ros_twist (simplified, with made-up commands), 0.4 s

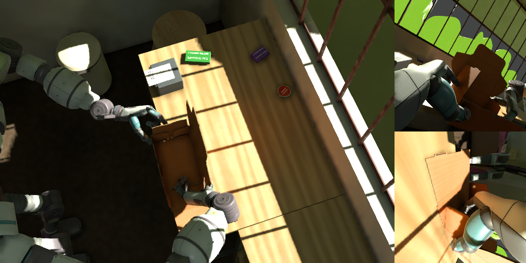R 733 -96 806, 21 83 -51, -96 8 -27, 63, tips 21 16 153, 30 100 155, 6 100 154. L 643 124 849, 39 -87 -30, -89 -28 -36, 45, tips 22 -14 154, 21 -104 155, 8 -54 93. Base. Camera 618 -657 2644, 9 38 -92, 95 -30 -3

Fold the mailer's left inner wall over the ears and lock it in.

right_twist: {linear: {x: 0.000, y: 0.000, z: 0.000}, angular: {x: 0.00, y: 0.00, z: 0.00}}
right_gripper: {position: 0.067}
right_thumb: {thumb_x: 0.000, thumb_y: 0.000, thumb_z: 0.000}
right_index: {index_x: 0.000, index_y: 0.000, index_z: 0.000}
right_middle: {middle_x: 0.000, middle_y: 0.000, middle_z: 0.000}
left_twist: {linear: {x: -0.003, y: -0.009, z: 0.007}, angular: {x: -0.22, y: -0.44, z: -0.12}}
left_gripper: {position: 0.030}
left_thumb: {thumb_x: 0.000, thumb_y: 0.000, thumb_z: 0.000}
left_index: {index_x: 0.002, index_y: 0.004, index_z: 0.001}
left_middle: {middle_x: 0.000, middle_y: 0.000, middle_z: 0.000}
cmd_vel: {linear: {x: 0.000, y: 0.000}, angular: {z: 0.000}}
